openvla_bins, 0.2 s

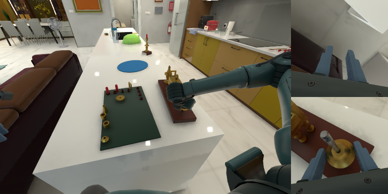R 201 38 596, 44 26 86, 76 40 -51, 54. L -522 138 417, -1 79 61, 59 50 -63, 27. Base. Head -22 38. Camera 487, 0 -79 -62

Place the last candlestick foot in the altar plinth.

128 143 141 128 128 128 102 128 128 128 128 128 128 62 128 128 128 128 128
